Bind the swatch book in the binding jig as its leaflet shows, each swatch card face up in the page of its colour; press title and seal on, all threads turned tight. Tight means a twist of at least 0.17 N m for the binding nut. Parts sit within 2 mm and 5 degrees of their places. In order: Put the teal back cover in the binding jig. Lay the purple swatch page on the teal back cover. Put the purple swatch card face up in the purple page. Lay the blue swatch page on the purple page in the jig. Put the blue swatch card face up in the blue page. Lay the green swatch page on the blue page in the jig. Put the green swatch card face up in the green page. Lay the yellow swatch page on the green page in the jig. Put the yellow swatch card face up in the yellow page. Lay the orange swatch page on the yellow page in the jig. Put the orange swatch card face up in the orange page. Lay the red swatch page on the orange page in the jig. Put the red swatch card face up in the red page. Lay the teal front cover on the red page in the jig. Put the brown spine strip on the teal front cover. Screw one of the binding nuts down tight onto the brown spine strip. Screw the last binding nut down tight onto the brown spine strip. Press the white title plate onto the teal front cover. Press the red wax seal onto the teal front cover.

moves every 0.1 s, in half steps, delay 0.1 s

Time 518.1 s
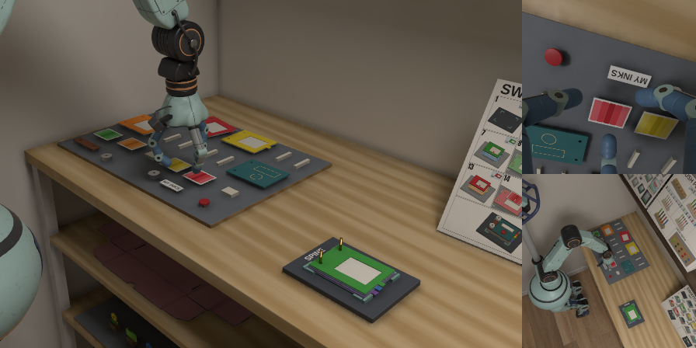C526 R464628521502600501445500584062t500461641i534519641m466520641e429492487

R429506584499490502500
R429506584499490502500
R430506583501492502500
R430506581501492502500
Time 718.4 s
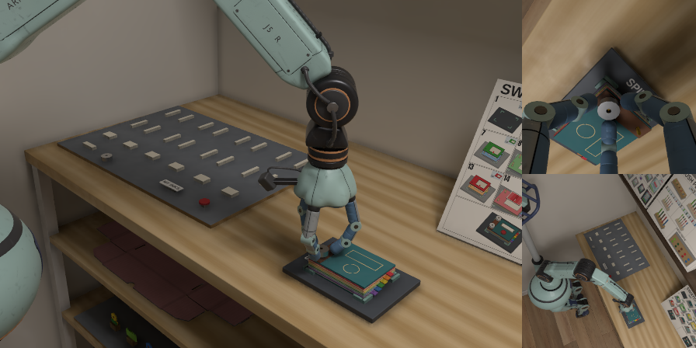C526 R527630449500600499540501592029t500477646i520511646m481511646e463510453

R500500500498384501500
R500502500498384501500
R500504500500384500500
R500502500500384500500
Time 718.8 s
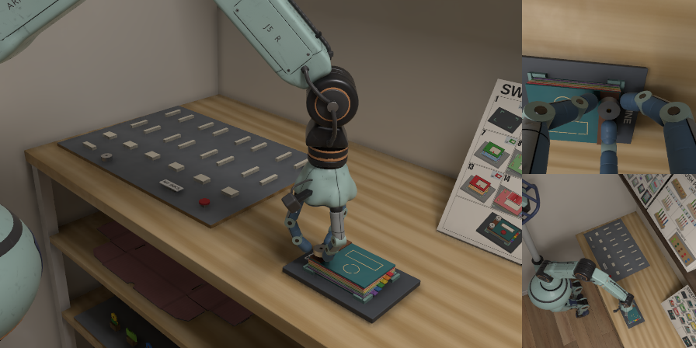C526 R527630449500600499454501589029t500477646i520511646m481511646e463510453

R500500500498392501500
R500500500498432499500
R500500500500476500500
hold
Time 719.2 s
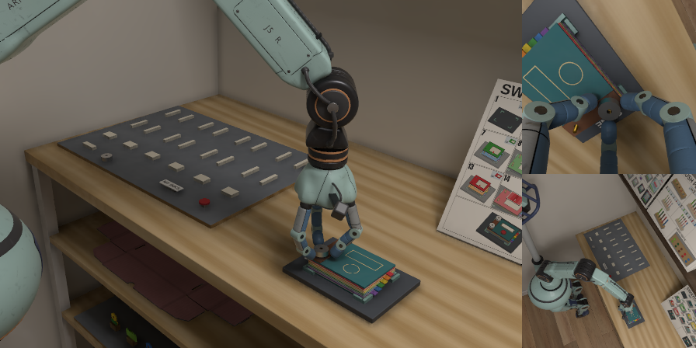C526 R527631449500600499407500536029t500477646i520511646m481511646e463510453

hold
Rt500504500i496498500m503498500
hold
Rt500504500i496498500
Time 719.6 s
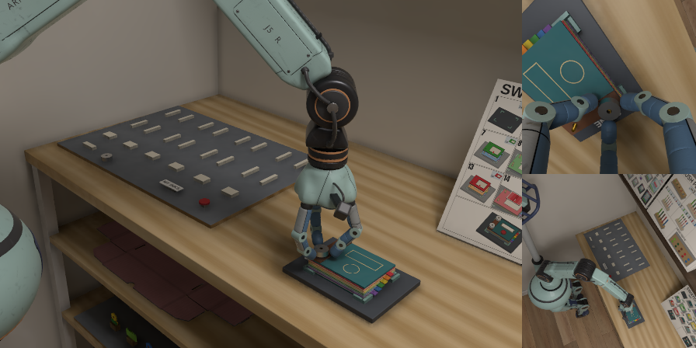C526 R527631449500600499406500535026t500479646i519511646m482510646e463510453

Rt500504500i496498500m503498500
Rt500504500i500500499m504498500
Rt500501499i497498498m502499499
Rt500505498i492495496m507496497
Rt500506496i489493495m509495495
R500502500500508500500i490494496
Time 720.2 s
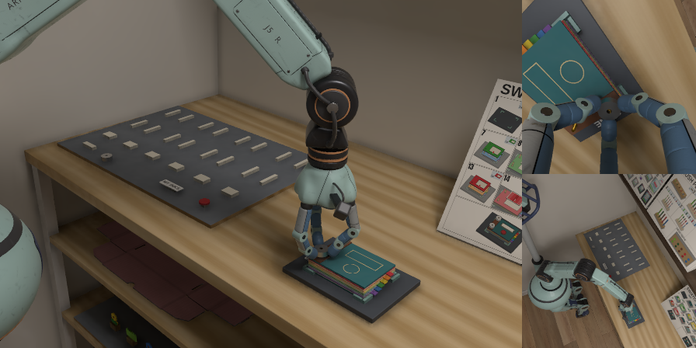C526 R527631449500600499406500535020t500482646i516509646m484509646e463510453

R502502501500548500500
R502502499501592498500i492495496
R502502499501612498500t500507498i490495496m508494496
R504504499502618499500t500508497i489494495m509493495
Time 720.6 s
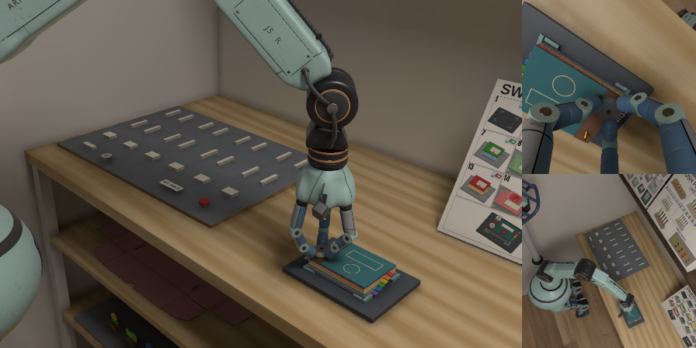C526 R528631449500600499433501574019t500482645i516509646m486509646e463510453

R502504499502616501500t500509496i487494493m510492494
R503502497502616501500i486493493
R503504497501614498500
R501502498501616498500m510491494
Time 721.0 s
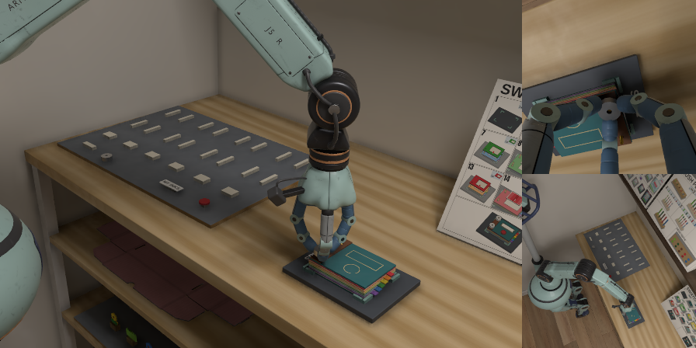C526 R528631448500600500514500599019t500483645i516509646m486509645e463510453

R501502498501618498500
R501504498502616501500
R499502498502616501500
R499502498501614498500
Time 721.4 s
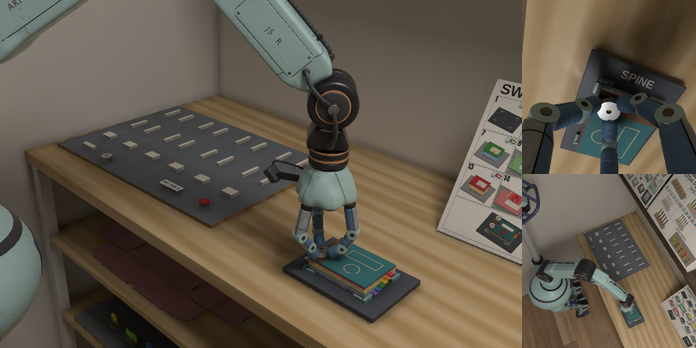C526 R528631448500600500586500551019t500483646i515509646m486509645e463510453

R499502498501614498500
R498502499502618499500
R498504499502618501500
R498502499500614500500
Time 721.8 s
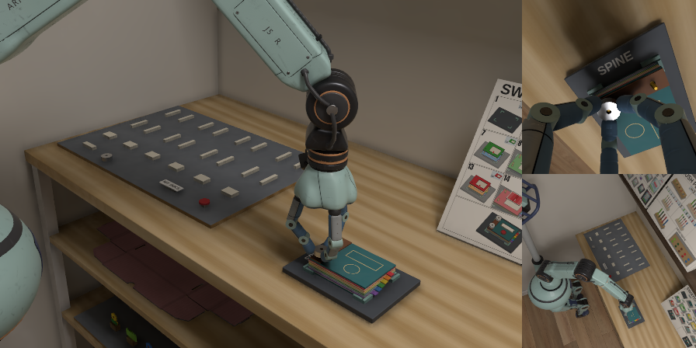C526 R527631448500600500594500467019t500482646i515509646m486509645e463510453

R498502501500616500500
R499504502502616499500
R499504502502616499500
R499502502500616500500
